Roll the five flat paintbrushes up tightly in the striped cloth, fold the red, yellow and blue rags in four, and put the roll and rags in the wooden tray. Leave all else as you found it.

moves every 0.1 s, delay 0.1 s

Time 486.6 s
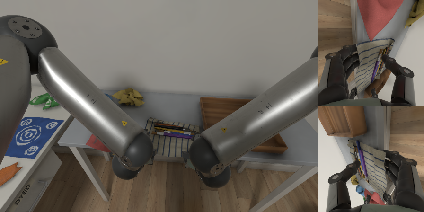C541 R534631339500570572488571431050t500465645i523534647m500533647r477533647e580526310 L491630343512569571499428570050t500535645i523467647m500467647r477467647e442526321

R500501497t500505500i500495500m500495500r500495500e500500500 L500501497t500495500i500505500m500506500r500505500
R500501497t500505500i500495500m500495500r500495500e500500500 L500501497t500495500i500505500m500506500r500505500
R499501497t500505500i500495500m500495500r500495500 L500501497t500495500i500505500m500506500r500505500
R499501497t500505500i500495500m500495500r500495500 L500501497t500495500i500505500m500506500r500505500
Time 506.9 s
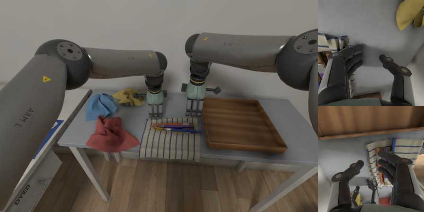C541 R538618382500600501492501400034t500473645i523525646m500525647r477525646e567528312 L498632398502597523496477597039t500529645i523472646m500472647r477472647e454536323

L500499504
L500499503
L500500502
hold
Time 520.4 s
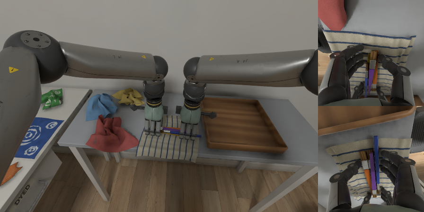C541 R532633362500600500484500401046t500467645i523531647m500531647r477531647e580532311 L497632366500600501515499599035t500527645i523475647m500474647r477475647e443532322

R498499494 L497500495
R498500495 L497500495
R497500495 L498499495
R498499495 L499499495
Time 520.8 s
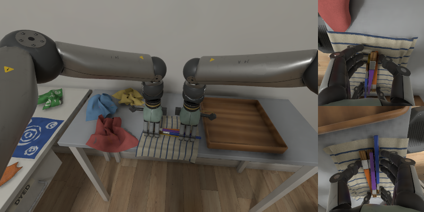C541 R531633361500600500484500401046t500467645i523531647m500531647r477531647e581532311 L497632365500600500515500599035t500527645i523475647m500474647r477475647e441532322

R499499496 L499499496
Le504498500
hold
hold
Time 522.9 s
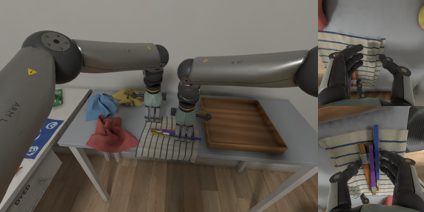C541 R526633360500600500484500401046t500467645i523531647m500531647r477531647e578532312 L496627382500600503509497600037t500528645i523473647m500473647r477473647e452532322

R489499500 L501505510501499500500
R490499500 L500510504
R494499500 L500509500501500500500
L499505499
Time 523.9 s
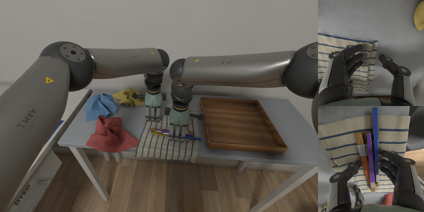C541 R521633360500600500484500401046t500467645i523531647m500531647r477531647e573533313 L496632387500600505507495600037t500529645i523473647m500473647r477473647e456537323

L500501498
L500502498
L500502498501500499500
L500503499
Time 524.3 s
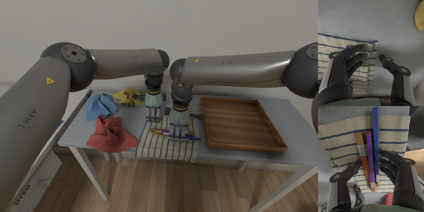C541 R521633361500600500484500401046t500467645i523531647m500531647r477531647e573533313 L496633387500600505507495600037t500529645i523473647m500473647r477473647e456538323

L500502499
L500499499
hold
L500499498
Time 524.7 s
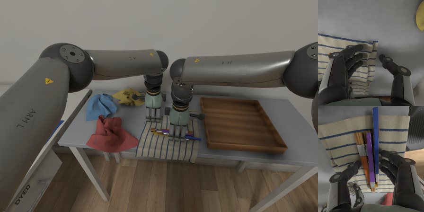C541 R521633361500600500484500401046t500467645i523531647m500531647r477531647e573533313 L496633387501600505507495600037t500529645i523473647m500473647r477473647e455538323

hold
hold
hold
hold
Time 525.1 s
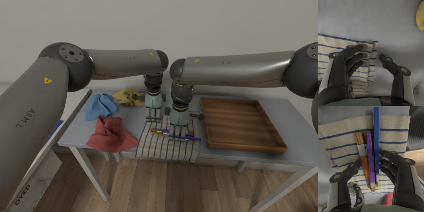C541 R521633360500600500484500401046t500467645i523531647m500531647r477531647e573533313 L496633387501600506507494600037t500529645i523473647m500473647r477473647e455538323

hold
L500500499
L500501499
L500502498
L500503498
hold
L500502499
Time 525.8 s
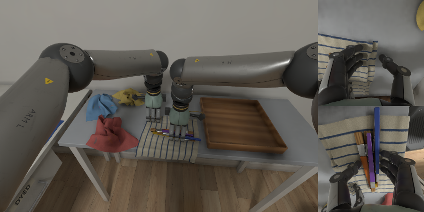C541 R521633361500600500484500401046t500467645i523531647m500531647r477531647e573533313 L497633387501600505507495600037t500529645i523473647m500474646r477473646e455538323

Lm500499500
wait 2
Rt500501500
R499499498t500503499i500499500m500499500r500498500
R499499496t500502500i500498500
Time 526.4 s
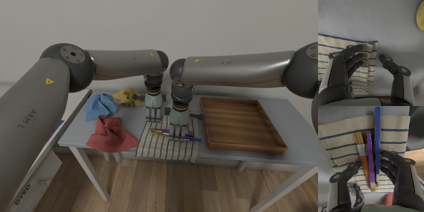C541 R521633361500600500484500401046t500467645i523531647m500531647r477531647e573533313 L497633387501600505507495600037t500529645i523473647m500473646r477473646e456538323

R499499496t500503500m500498500
R498499495t500501500r500499500 Lm500499501
R497499495
R497499494
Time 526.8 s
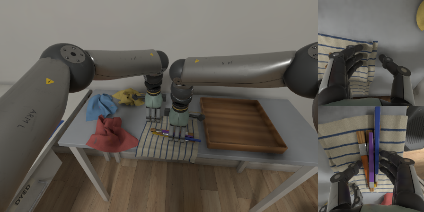C541 R520633359500600500484500401043t500470645i523530647m500530647r477530647e574533313 L497633387501600505507495600037t500529645i523473647m500473646r477473646e456538323

R497499494
R497500495
R497500495 Lr500499501
R497499494
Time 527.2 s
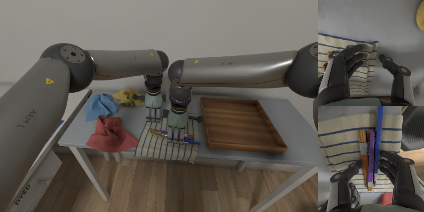C541 R519633357500600500484500401042t500469645i523529647m500529647r477529647e574533313 L497633387501600505507495600037t500529645i523473647m500473647r477473646e456538323

R497499494
R497499495
R497500496
R498500497
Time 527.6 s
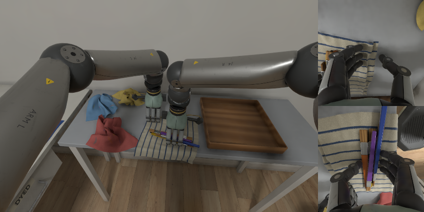C541 R518633355500600500484500401042t500469645i523529647m500529647r477529647e574533313 L497633387501600505507495600037t500529645i523473647m500473647r477473647e456538323

hold
hold
hold
R500499499e496495499 Li500499500
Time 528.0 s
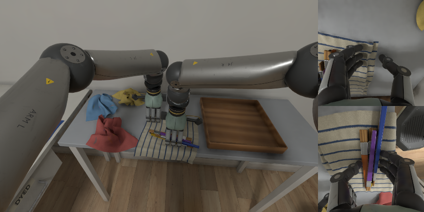C541 R517633355500600500484500401042t500469645i523529647m500529647r477529647e574533313 L497633387501600505507495600037t500529645i523473647m500473647r477473647e456538323

Re490485497 Lm500498500
Re486476494
R499500499e483475493 Lr500499500
Re482478493 Lm500499500
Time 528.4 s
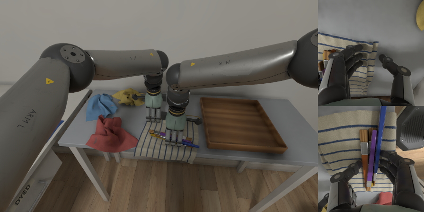C541 R517633355500600500484500401042t500469645i523529647m500529647r477529647e571526311 L497633387501600505507495600038t500529645i523473647m500472647r477473647e456538323

Re482480492
Re481481492 L500501498i500500499
Re480483492 Li500501500
R500499499500502500500e485489494 L500502499i500500501
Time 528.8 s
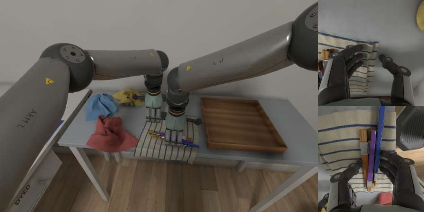C541 R517633355500600500484500401042t500469645i523529647m500529647r477529647e563517308 L497633387501600505507495600038t500529645i523473646m500473646r477473646e456538323

R499499499500503500500e493498498 Li500500501
R498499500500505501500e498502501 Lr500498501
R496500501500508501500
R494500502500508500500 Lm500500501
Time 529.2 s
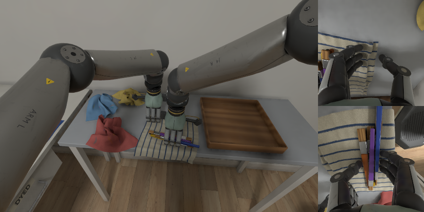C541 R517633355500600500478500403042t500469645i523529647m500529647r477529647e559513306 L497633387501600505507495600038t500529645i523473647m500472646r477473646e456538323

R492500502
R492499503500502500500
R492499504
R492499504500501500500
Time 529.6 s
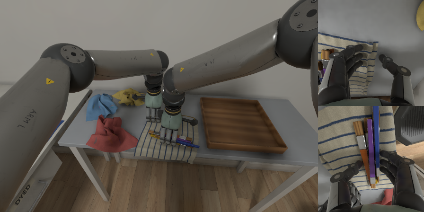C541 R513633356500600500472500404042t500469645i523529647m500529647r477529647e557515307 L497633387501600505507495600038t500529645i523473647m500473647r477473647e456538323

R492499504
R492500503500501500500
R493500502
R495499502
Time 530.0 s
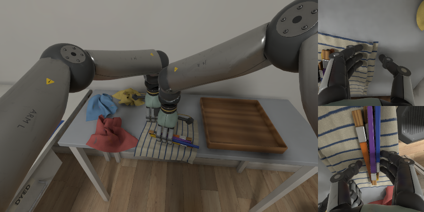C541 R510633358500600500470500404042t500469645i523529647m500529647r477529647e554517307 L497633387501600505507495600038t500529645i523473647m500473647r477473647e456538323

R497499501 Li500500499m500501500
hold
R500500499500501500500 Lr500499501
R500499500
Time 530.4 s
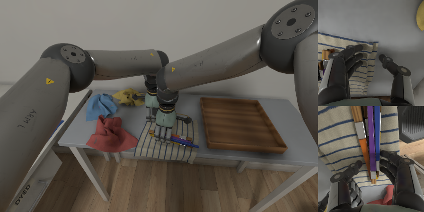C541 R508633358500600500470500405042t500469645i523529647m500529647r477529647e553518307 L497633387501600505507495600037t500529645i523473646m500473647r477473647e456538323

L500501499i500500501
hold
L500502499
Lr500499500
Rt500502500i500498500m500498500r500497500
R500500499500499500500m500499500r500498500 Lm500499500
R500500498t500503500m500499500e502504502
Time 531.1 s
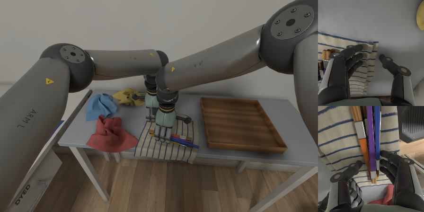C541 R508633359500600500469500405042t500470645i523529647m500529647r477529647e553518308 L497633387501600505507495600037t500529645i523473647m500473647r477473647e456538323

R499499497501499500500t500501500m500499500r500499500e504505503
R498499496501498500500i500498500m500498500e503505503 Li500499500
R498500495500497500500i500499500e502505502
R498500495500497500500m500499500e502505502
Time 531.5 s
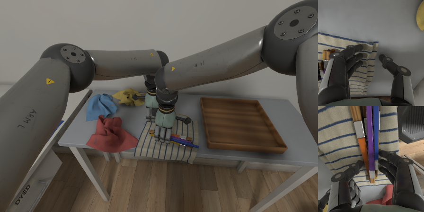C541 R508633358500600500472500404038t500472645i523527647m500527647r477527647e554519308 L497633387501600505507495600037t500529645i523473647m500473647r477473646e456538323

R498499495500497500500e502504502
R498499495500497500500e502504502
R498500495500497500500e502504502
R498500495500497500500e502504502
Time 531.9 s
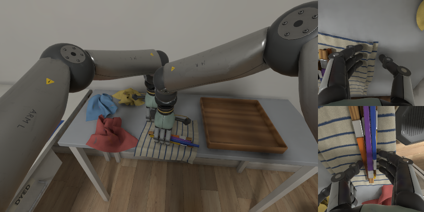C541 R507633356500600500476500403037t500472645i523527647m500526647r477527647e555519309 L497633387501600505507495600037t500529645i523473647m500473646r477473646e456538323

R498499495500498500500e502505503
R498499496500498500500e502506503
R499500497e502506502
R500500498500499500500e502506502
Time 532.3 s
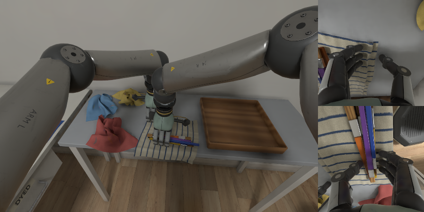C541 R506633354500600500480500402037t500472645i523527647m500526647r477527647e557521309 L497633387501600505507495600037t500529645i523473647m500473646r477473646e456538323

R500499498 Lm500499500
hold
hold
Lr500499501
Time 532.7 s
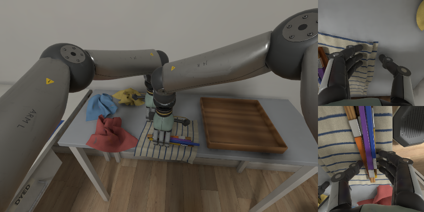C541 R506633354500600500480500402038t500472645i523527647m500526647r477527647e558521310 L497633387501600505507495600038t500529645i523473647m500473646r477473646e456538323

R500497500t500498500i500502500m500503500r500502500 Lt500504500i500495500m500495500r500495501
R500493501 Lt500507500i500490500m500490500r500491501
R501486501m500502500 L499498498t500508500i500489500m500489500r500489501
R502481501 L499494498i500490500m500491500r500489501
R510482500500499500500 L498486498t500503500i500497500m500497500r500491500
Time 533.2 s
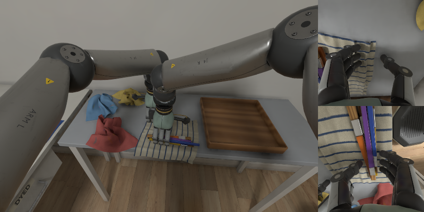C541 R506630354500600500481500402041t500470645i523528647m500529647r477529647e558520309 L497633387501600505507495600050t500534645i523466647m500465646r477467647e455538323

R519487501501498500500 L496480495i500501500m500502500r500500499
R526493502501498500500 L488482491i500503500r500503499
R529497502501498500500e524502501 L480487486i500503500r500504500
R529499503501497500500e525505501 L481492479499501500500
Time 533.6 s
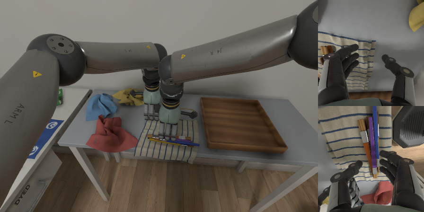C541 R513624355500600501483501402042t500470645i523529647m500529647r477529647e563515307 L494626386501600506507494600055t500536645i523463647m500463646r477462647e451533322

R528499502501497500500e524506501 L488496474498501500500m500501500
R529499503501498499500e523507500 L497498470498501500500r500501500
R529499504501498499500e520506499 L504499468498502501500
R524500509500497500500e514509501 L507500469497502501500
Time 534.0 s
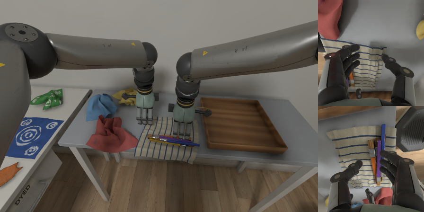C541 R526624357500600503486503401042t500470645i523529647m500529647r477529647e576517307 L489624375501600504509496600054t500536645i523465647m500464646r477465647e439528321

R520501517e507512504 L508500470497501500500
R514502523500499500500e497513507 L514500473498501500500
R510502525501499499500e492516509 L520500478498502500500
R509502526501499499500e489518510 L525500483499502500500
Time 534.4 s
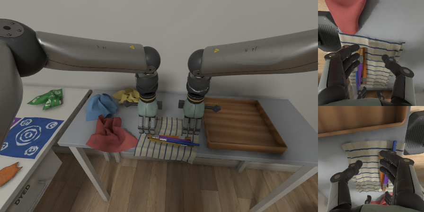C541 R534625365500600503489503401042t500470645i523529647m500529647r477529647e579521308 L493624363500600501511499599054t500536645i523465647m500465646r477465647e436527320

R509503526500499500500e486517509 L528500487
R509502527500499500500e484519509 L530500489500502500500
R508503525e483520508 L530500489
R506509517501499500500e485519508 L529500490500501500500
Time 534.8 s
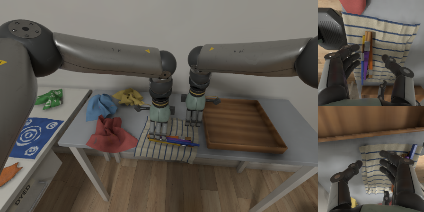C541 R538626377500600503491503400042t500470645i523529647m500529647r477529647e574528311 L505625357500600500514500599054t500536645i523465647m500465646r477465647e445528321

R503514510e490518506 L528500490500502500500
R502512504e495517505 L526499490
R500508500e497514504 L523499491500501500500
R500503499 L516500494
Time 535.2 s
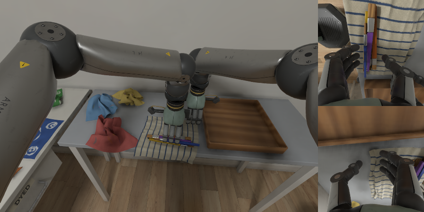C541 R540631382500600503492503400042t500470645i523529647m500529647r477529647e571535314 L518625353500600500516500599054t500536645i523465647m500465646r477465647e455528321

R500501498 L509500496
L504499498
hold
L499499499
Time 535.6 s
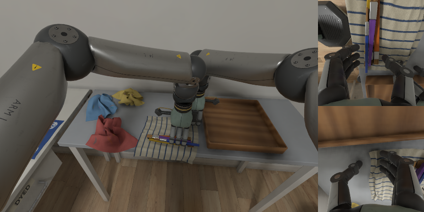C541 R540632382500600504492504400042t500470645i523529647m500529647r477529647e571536314 L523625352500600500517500599054t500536645i523465647m500465646r477465647e460529320

hold
hold
hold
L499500499
L499502499
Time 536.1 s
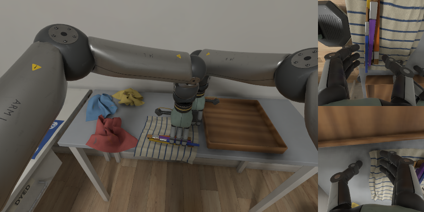C541 R540632382500600504492504400042t500470645i523529647m500529647r477529647e571536314 L523625352500600500517500599054t500536645i523465647m500465646r477465647e460529320

L500504499
R499500499 L500505499
L500506500
R499501498 L500507500
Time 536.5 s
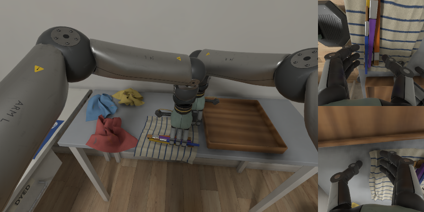C541 R540632382500600504492504400042t500470645i523529647m500529647r477529647e571536314 L523627352500600500517500599054t500536645i523465647m500465646r477465647e460530320

L500508499
R500501498 L500508499
L500507499
L500506499
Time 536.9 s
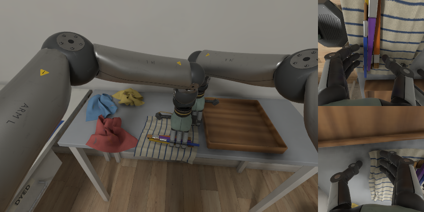C541 R540633382500600504492504400042t500470645i523529647m500529647r477529647e571537314 L523631352500600500517500599054t500536645i523465647m500465646r477465647e460532321

R499500498 L500504499
L500502499
hold
R500499499
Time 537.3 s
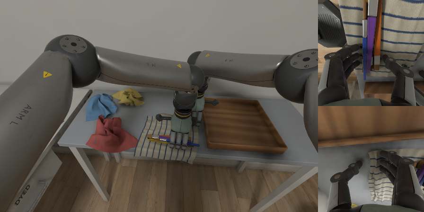C541 R539633382500600504492504400042t500470645i523529647m500529647r477529647e571537314 L523633352500600500517500599054t500536645i523465647m500465646r477465647e461534321

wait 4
R500500498
R500501499
R500502499
hold
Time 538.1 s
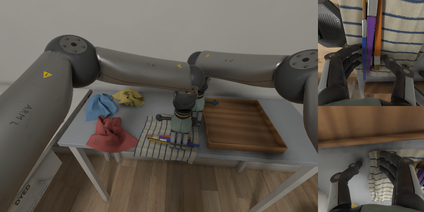C541 R540634382500600504492504400042t500470645i523529647m500529647r477529647e571537314 L523633352500600500517500599054t500536645i523465647m500465646r477465647e461534321

hold
R499502499i500501500
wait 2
R500502499r500501500
R500502500m500501500
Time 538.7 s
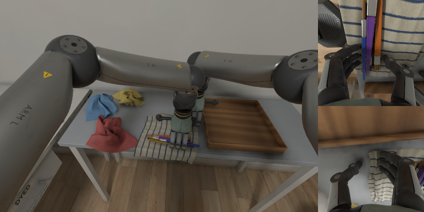C541 R539634382500600503492503400041t500470645i523529646m500529647r477529647e571537314 L523633352500600500517500599054t500536645i523465647m500465646r477465647e461534322

R500502501500499499500
R500502502
R501501503
R501501504501499500500
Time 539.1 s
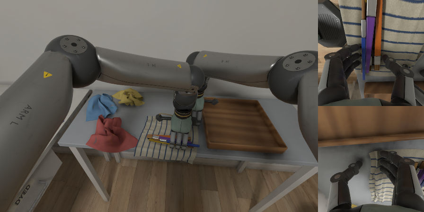C541 R540634384501600503493503400042t500470645i523529646m500530646r477530646e569538315 L523633352500600500517500599054t500536645i523465647m500465646r477465647e461534322

R501502504
R501502504501499500500i500500501
R501501504m500499501
R501501504501499499500
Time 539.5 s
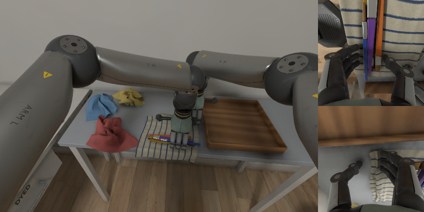C541 R540634386500600503494503400043t500470645i523530647m500530646r477530646e568539315 L523633352500600500517500599054t500536645i523465647m500465646r477465647e461534322

R501502503m500499500r500499500
R500502503501499500500i500499500
R500501502m500499500
R500501501m500499500
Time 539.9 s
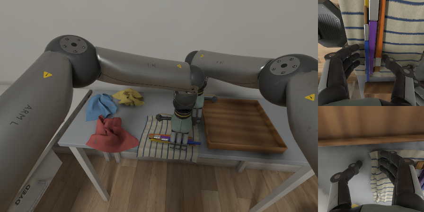C541 R540633387501600504496504400042t500470645i523530647m500529647r477529646e565540315 L523633352500600500517500599054t500536645i523465647m500465646r477465647e461534322

Ri500499500
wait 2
Ri500499500
R501501499501500500500m500499500
hold
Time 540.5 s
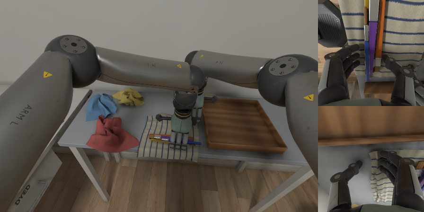C541 R540633388501600504496504400042t500470645i523529647m500529647r477529646e565540315 L523633352500600500517500599054t500536645i523465647m500465646r477465647e461534322

Ri500499500
Rm500499500
R500501500
hold
R500501500
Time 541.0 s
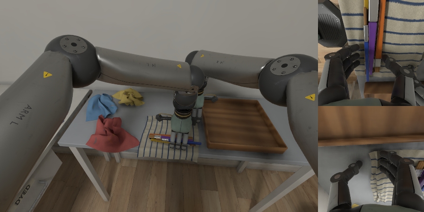C541 R540633388501600504496504400042t500470645i523529647m500529647r477529646e565540315 L523633352500600500517500599054t500536645i523465647m500465646r477465647e461534322

R501501501
R501501502r500499501
R501502502
R501502502
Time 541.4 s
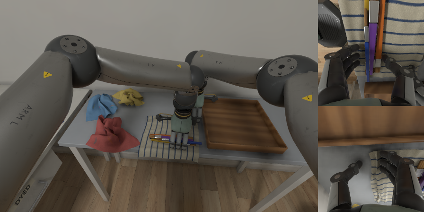C541 R540633388501600504496504400042t500470645i523528647m500529647r477529647e564540315 L523633352500600500517500599054t500536645i523465647m500465646r477465647e461534322

R502501502
R502501502
R501502502i500501500m500501500
R501502502
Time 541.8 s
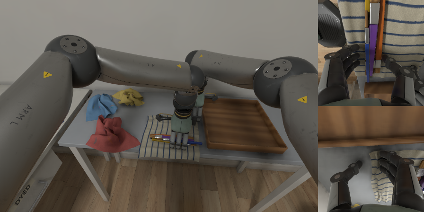C541 R541633390500600504496504400041t500470645i523528647m500528647r477529647e563541315 L523633352500600500517500599054t500536645i523465647m500465646r477465647e461534321

hold
Rr500499500
hold
hold
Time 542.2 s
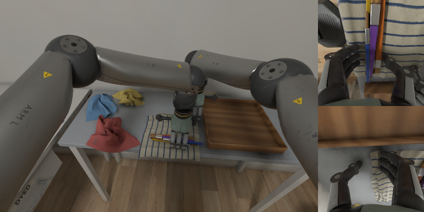C541 R541633390500600504496504400042t500470645i523529647m500529647r477529647e562542316 L523633352500600500517500599054t500536645i523465647m500465646r477465647e461534322

hold
hold
R500497499t500497500i500502500m500503500r500502500 L500496500t500503500i500498500m500498500r500498500
R500493498t500494500i500507500m500507500r500507500 L500492501i500497500m500497500r500497500
R500484494502500500500t500491500i500509500m500509500r500510500 L499484500t500503500
